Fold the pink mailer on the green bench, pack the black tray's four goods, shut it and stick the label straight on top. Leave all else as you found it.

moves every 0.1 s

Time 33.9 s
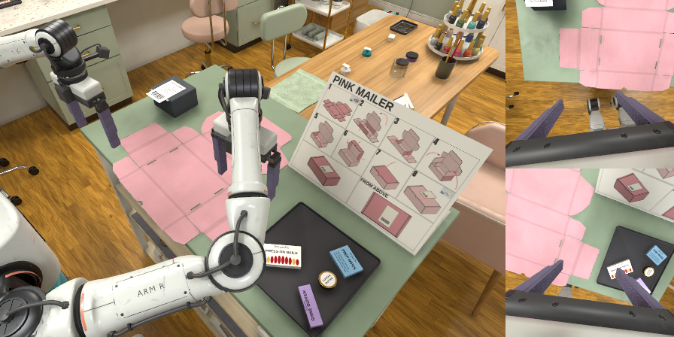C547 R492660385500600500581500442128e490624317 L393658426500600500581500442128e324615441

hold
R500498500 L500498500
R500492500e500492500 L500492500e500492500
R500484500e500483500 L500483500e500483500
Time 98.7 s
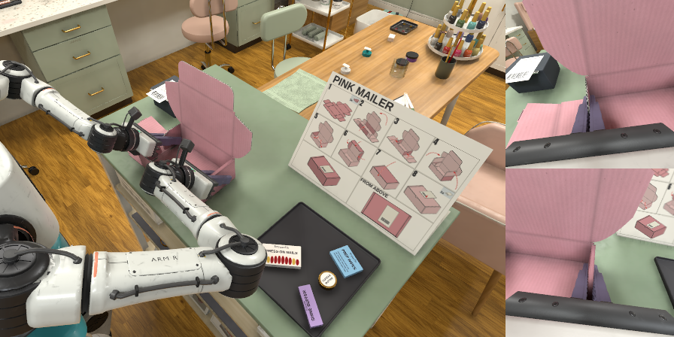C547 R477692418551564557575501433009e490637322 L436693460555557561574500433003e336633453

R498502503499500500495
R498502503500500500495
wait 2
R501502504501500500505
R504502505e501497501
R505504505502500499500
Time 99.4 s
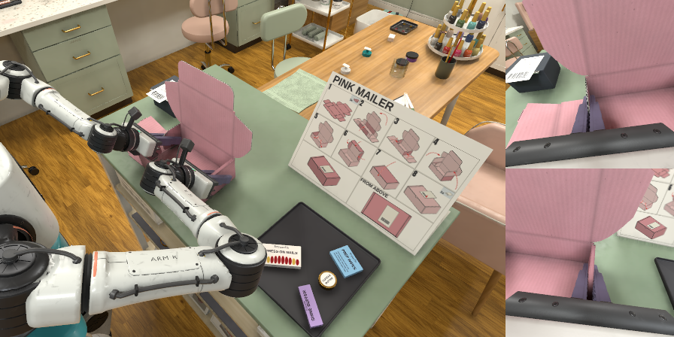C547 R477692418551564558575500434009e490636322 L436693460554557561575500434003e336633453

R505505504503500498500
R505507504503501497500
R505509504503501498500
R504511503503501498500
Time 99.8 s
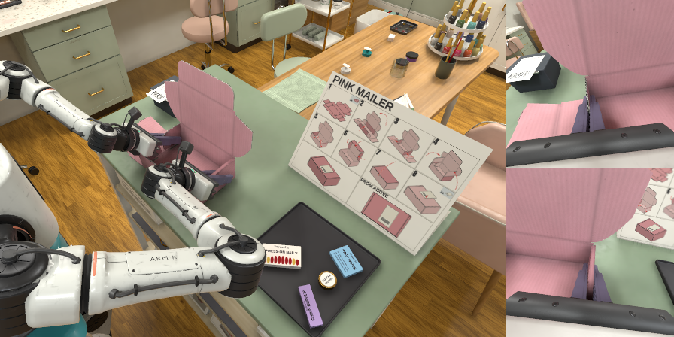C547 R478692419552561560575500434009e490637322 L436693460554557562575500434003e336634453

R504511503502501498500
R504512502502501498500
R504514502503501497500
R504515502504501497500
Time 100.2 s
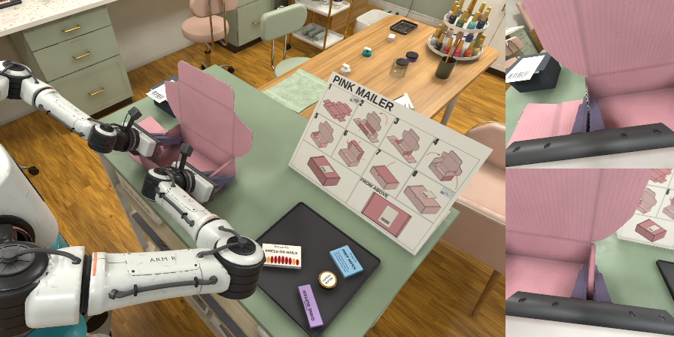C547 R478693420553559561575500434009e489638322 L436693460554557562575500434003e336633453

R504517503504501496500
hold
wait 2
R504517502504501496510 L501507498503501497519
R504517502504501496505
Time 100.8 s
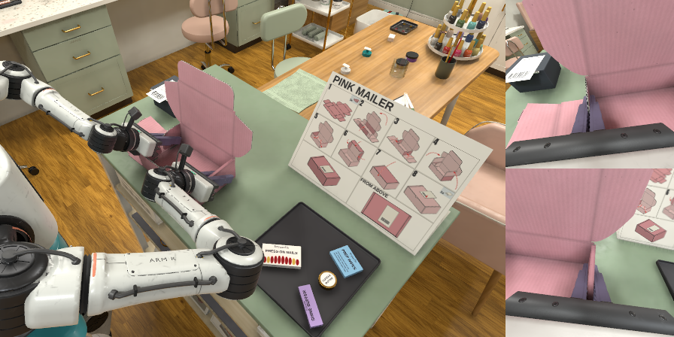C547 R478693420553559561575500434009e489639322 L436693460554557562575500434003e336634453

hold
hold
hold
R506515502505501495500
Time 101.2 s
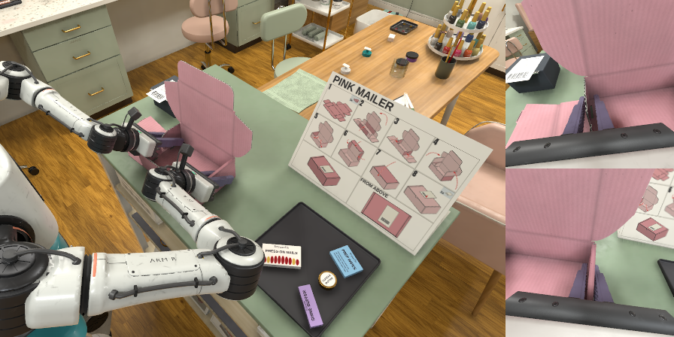C547 R478694420552560561576501435014e489638322 L436693459555557561574500433022e336634453

L499494499501501499500
L499470500499501500500e495483505
R507514502 L497450504496501500497e489470508
R507513502 L489450505492501504500e480463509
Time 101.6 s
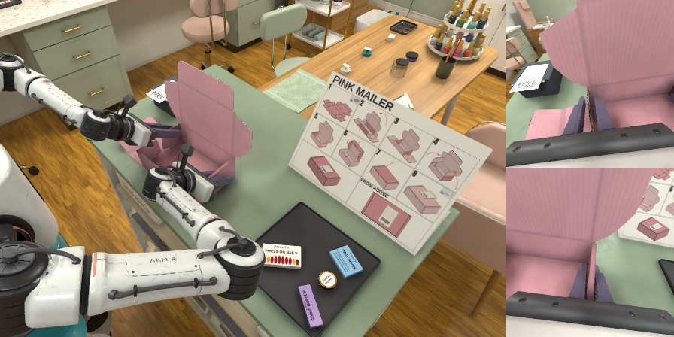C547 R478694420551560561576501435014e490638322 L435684459555559559574499432022e333626455

R507510502 L472464508485502508500e463466505
R507507503 L451480511476503512489e440481498
R507505503505501494496 L440493515471504515481e438494491
R508503504 L441503520471504516500
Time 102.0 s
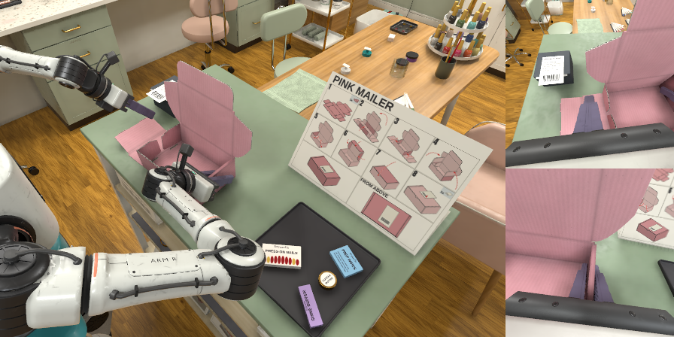C547 R478693420552559562576501435014e490638322 L416670464545582534572489432000e311618454

R507503503504501495492 L450515527472504515500
L462529534474503514500
R503505501503500497486 L473538535476503512500
L484543525478503507500
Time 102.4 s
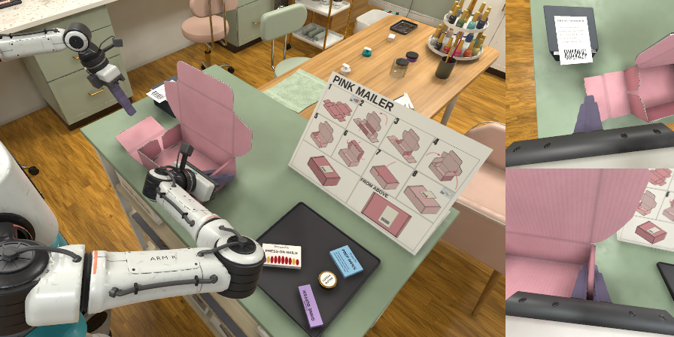C547 R479692421553558562576500435009e489638322 L398681477528596496572476435000e309618453

L494540512481502501500
L504531500486501497500
L512518492492501495500
L514505489497500495500
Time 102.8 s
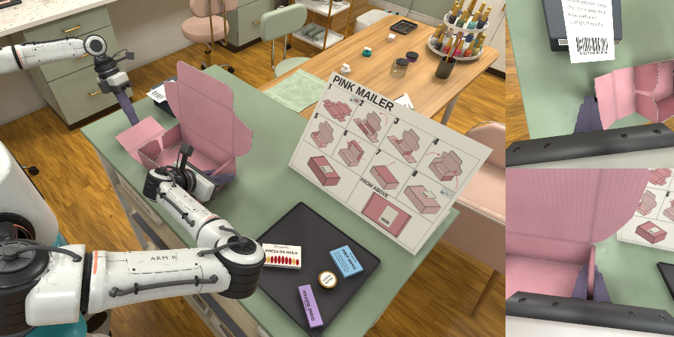C547 R479692421553558562576500435009e489638322 L398694479529592475570461440000e316625454

L513494490501498496500
R503505501 L515486487503498497500
L515481488505498497516
L516476489505497496500e492489501
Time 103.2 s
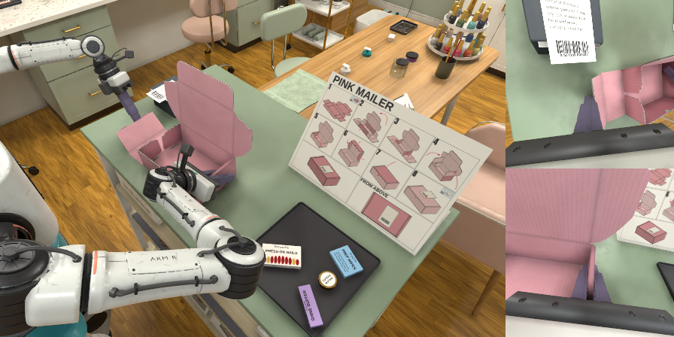C547 R479692421553558562576501435009e489638322 L404688473536591478569459440000e313623454

L518473488505497495540
L521471489507496496540
L525471488508496496540
L529477485506497495525
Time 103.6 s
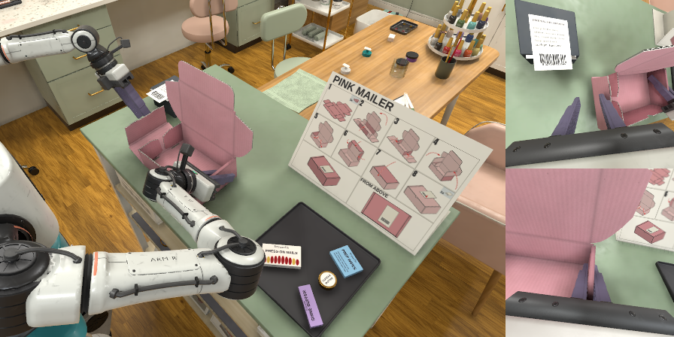C547 R479692420554558561575500434009e489638322 L412676468543590490569461440054e312619454

L530484483504497494500
L530491483501497493500
L529497483499497491500
L527505484497497488500
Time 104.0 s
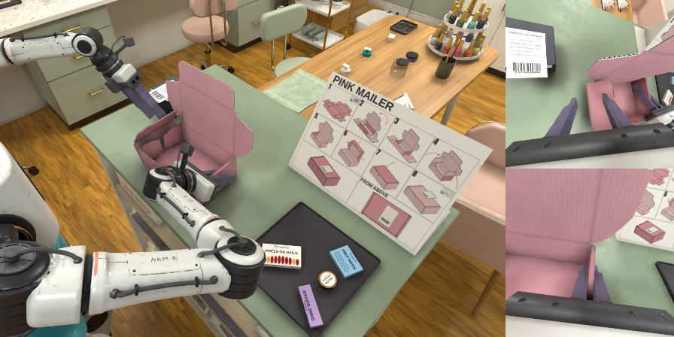C547 R479692420554558561575500434009e489638322 L425671460552585495568455442061e316620455

L525511485497497488500
L522517489500496491500e502509499
L519519492504496494495e506509499
L513517497509496499500e510507500
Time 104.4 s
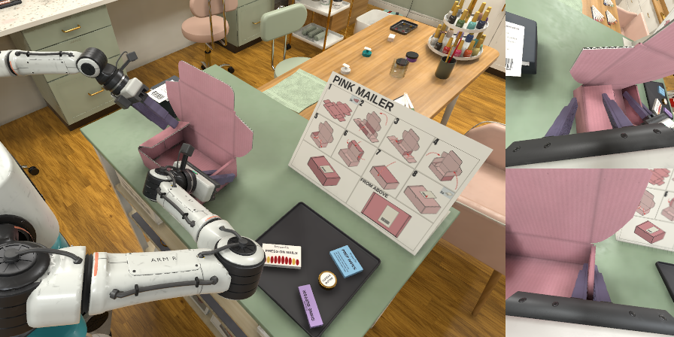C547 R479692420554558562575500434009e489638322 L435676455564577498563446445061e316625454

L507515500512496504490e514502502
L504512502514496505500e515501502
L503511503514496505495
L502509503513497505500
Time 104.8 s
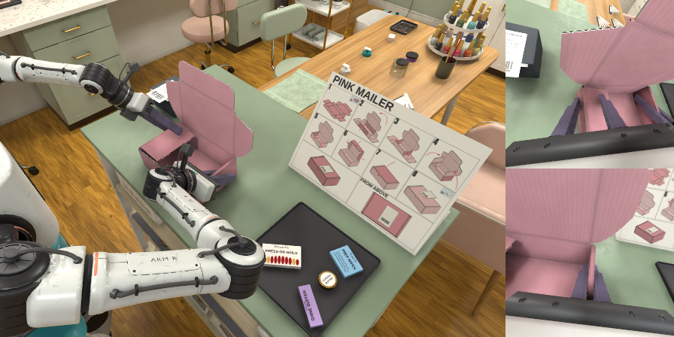C547 R479692420554558561575500434009e489638322 L437680455560578517569460439047e322625455

L502510502513498505494
L501511503512498505500
L502512502511498504494
L501513502511498504500
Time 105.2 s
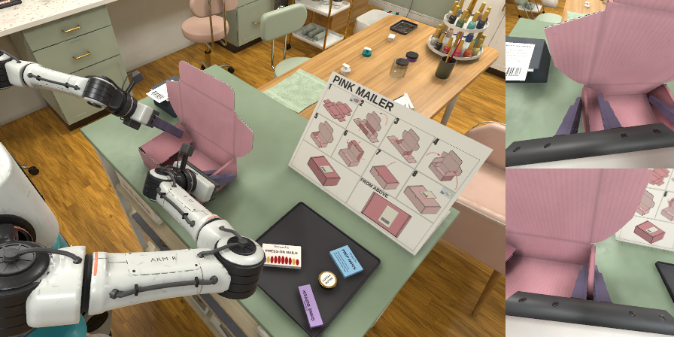C547 R479692420554558561575500434009e489638322 L437683456554577534573477436037e329627455

L501513501511499503496
L500514501511500503500
L500514501510500503497
L498514500509499502500
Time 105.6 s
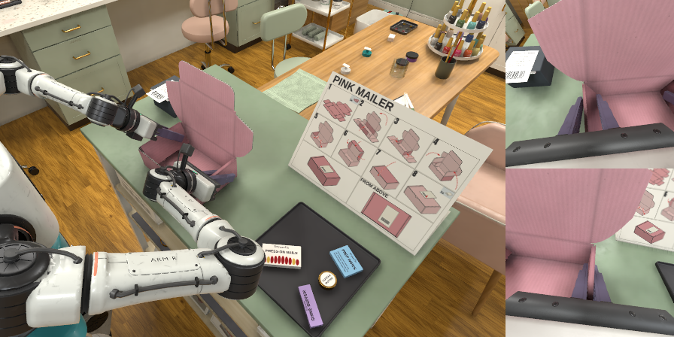C547 R479692420554558561575500434009e489638322 L437687456551572548575491434032e334631454

L498514499509499500500
L497514500509500500497
L497511500507500500488
L497507500504500501500
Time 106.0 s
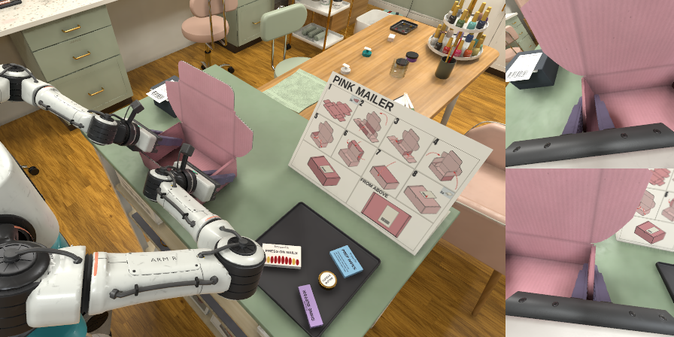C547 R479692420554557562575500434009e490638322 L436691457551564558576499434023e336636452

L498506499500500501490
L497505500499500501490
L498504500499500501491
L497504501500499501492
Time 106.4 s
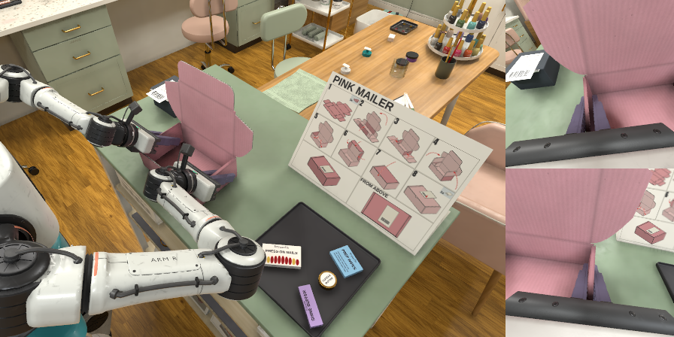C547 R479692421554557562576500435009e490638322 L435691457551564558575499434014e335636452

L498503501500499501493
L498503501499500501494
L498503501499500501494
hold
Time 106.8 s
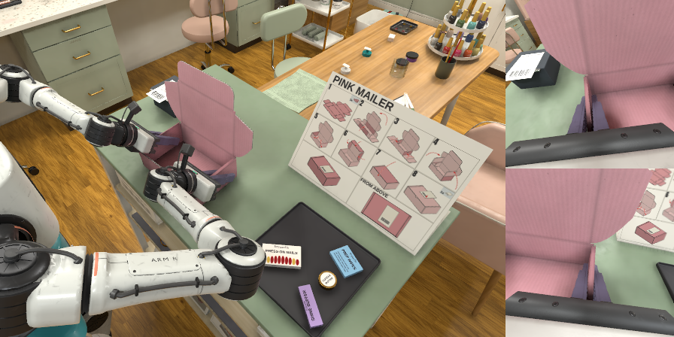C547 R479692421553557562576500435009e490638322 L434691457551564558575499434010e334636452

L499503501500500502495
L500502501500500501495
hold
L500502500
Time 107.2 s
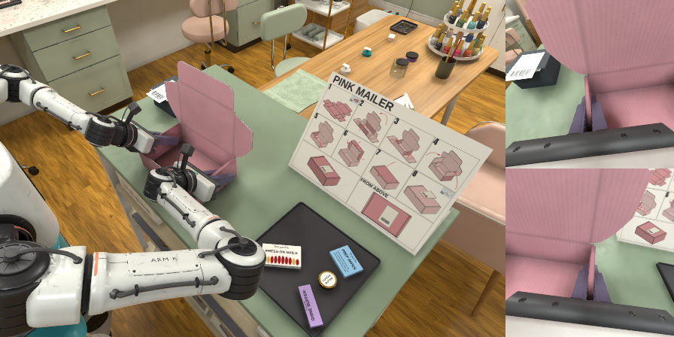C547 R479692421553557562576500435009e490638322 L434691457551564558575500434009e334636452

hold
hold
hold
hold
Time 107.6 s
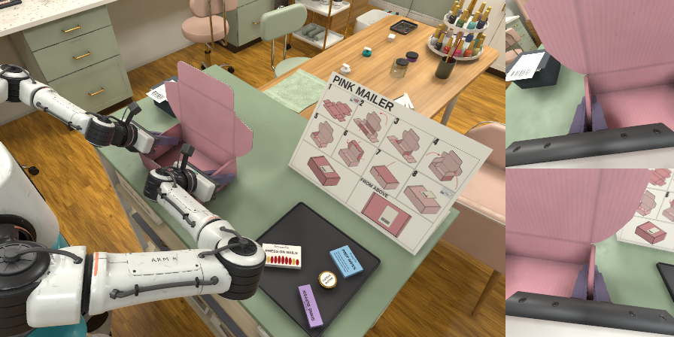C547 R479692421553557562576500435009e490638322 L434692457551564558575500434009e334636452

L502503503500500500506
L503503505e503498500
L503505505501499499500e503499500
L503506505502499498500
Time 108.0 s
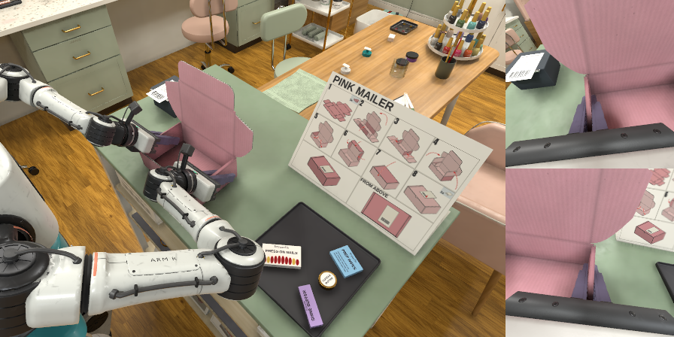C547 R479692420554557562575500434009e490638322 L435692458551563558575500434009e334635452

L503508506503499498500
L503509505503499498500
L502510505502498499500
L502511505502499499500
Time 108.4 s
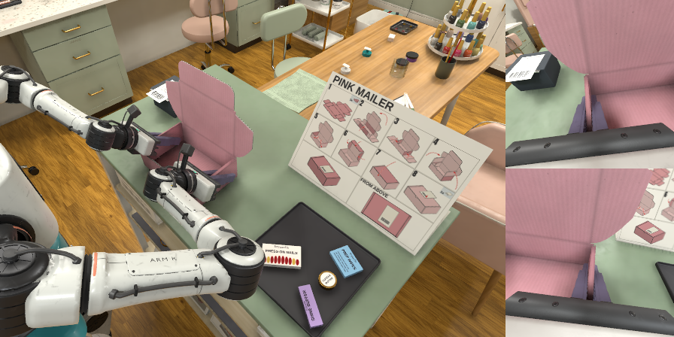C547 R480692420554557562575500434009e489638322 L435692458553560560575500434009e334636452

L502513505503499498500
L502514505
L502516506504499497500
L503518506
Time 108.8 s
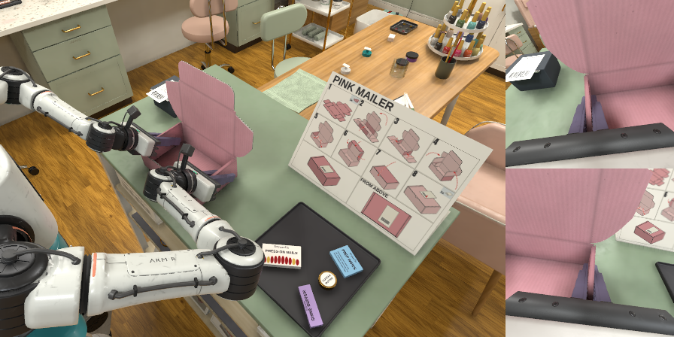C547 R480692420554557562575500434009e489638322 L435693458554559561575500434010e334637452

L502517506505499497500
hold
hold
L502516506504499497510
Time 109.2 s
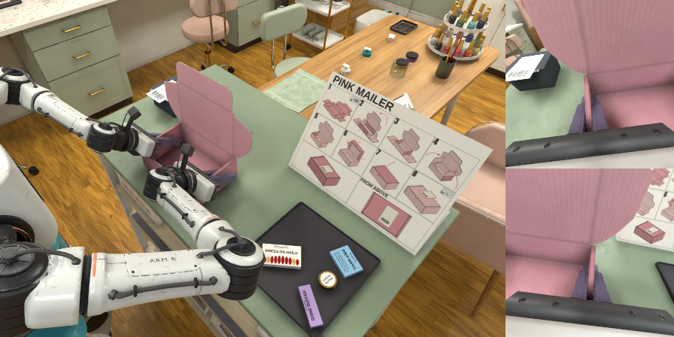C547 R480692420554557562575500434009e489638322 L435693458554559561575500434010e334637452

L502515506504499496504
hold
hold
L502514506
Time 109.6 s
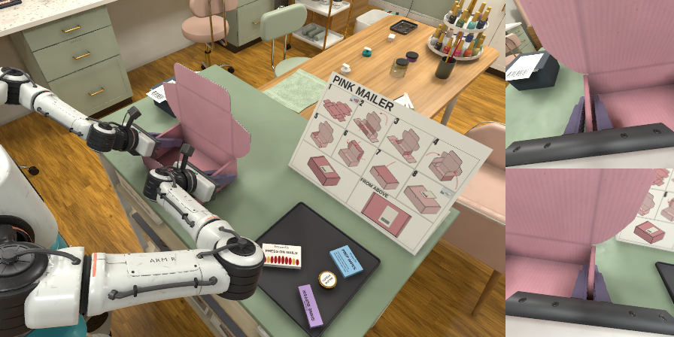C547 R480692420554557562575500434009e489638322 L436693458554559560575499433020e334637452

R501503502 L501510506
R501502502 L501505506
R502500502 L501499506506499497500
R502498503503500498500 L501496505506499497486
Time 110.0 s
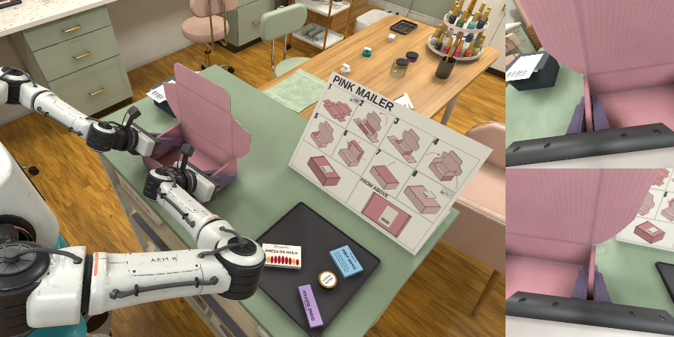C547 R480692420554557562575500434009e490639322 L436693458554559560574499433014e334637452

L501496504
R502499501
hold
hold
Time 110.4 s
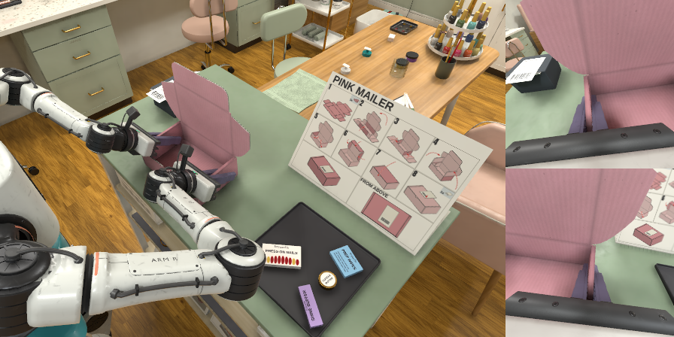C547 R480691421555555563575500434009e489639321 L436692459555556562575500434009e334638451

hold
R502501500 L502499501
R505495496500501500500 L506494499502501499500
R509490490500503500500 L513488495502502499500
R516491480499505500500e507491486 L523491489501504499500e518496500
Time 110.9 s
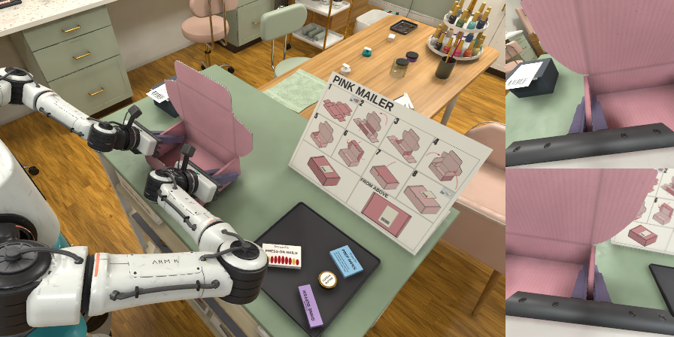C547 R483689418557554562573501432009e490638320 L440689457557555561573500432009e336637451

R521498475499506500500e507492482 L529498485500506499500
R515508482499504500500e503499487 L521507489
R505513493499502500518e500504495 L508512496501501500518
R500510499 L500509501
